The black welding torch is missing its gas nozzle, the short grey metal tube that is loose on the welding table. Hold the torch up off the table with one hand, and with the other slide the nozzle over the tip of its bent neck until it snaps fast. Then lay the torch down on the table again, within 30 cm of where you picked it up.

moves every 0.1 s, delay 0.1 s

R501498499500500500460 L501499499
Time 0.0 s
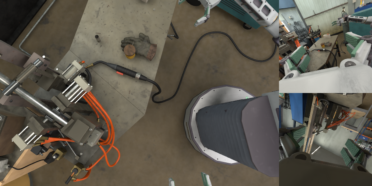C583 R557699362417508444556505417112e685726342 L547686196486507599599503514112e644724118

R498499499502499501460
R494501499505498502460
R488504499509496502464
R482506499513494503500
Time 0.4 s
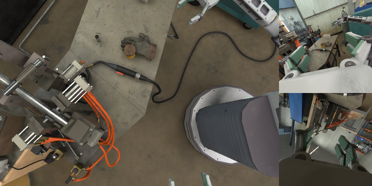C583 R555700362418509443558510419065e683726343 L547686196486507599599503514112e644724118

R479507499515492504500
R477507499516492504500
R476508499517492504500
R476508498517492505500
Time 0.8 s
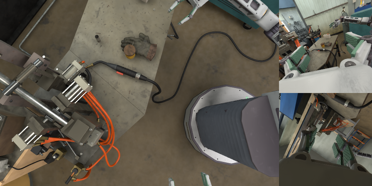C583 R545704361425518437565530431060e674724351 L547686196486507599599503514112e644724118

R477508498517492505500
R477508499517493504500
R476507499517493504500
R477508499517492504500
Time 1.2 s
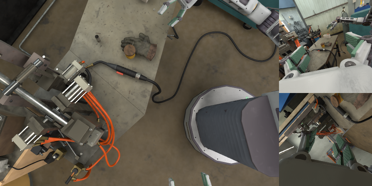C583 R536708361430527434570548446060e664721359 L547686196486507599599503514112e644724118

R477508499517492505500
R476508499517492505500
R476507499517493504500e478482516
R476507499517493504500
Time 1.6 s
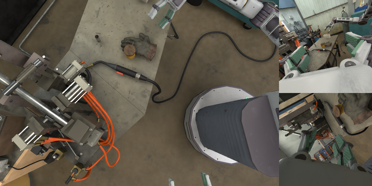C583 R524713361437541434571565472060e653716365 L547686196486507599599503514112e644724118

R477508499517492505500
R477508499517492505500
R476508499517493505500
R476507499517493505500
